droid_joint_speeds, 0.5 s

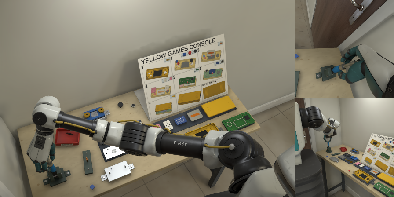R joints 53 32 49 57 -96 -74, 563 -429 939, 0 1 -100, 50 87 1, 26, tips 15 26 124, 24 68 126, 6 68 125, -10 40 66, -21 39 60. Torso joints 381. Base. Camera 361 111 1993, -16 -57 -80, -97 22 4

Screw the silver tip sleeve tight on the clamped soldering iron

[0.00, 0.00, 0.00, 0.00, 0.00, 0.00, 0.83, 0.000, 0.008, 0.000, 0.000, -0.014, -0.001, 0.000, -0.011, 0.000, 0.000, 0.000, 0.000, 0.000, 0.000, 0.000, 0.000, 0.000, 0.000, 0.000]
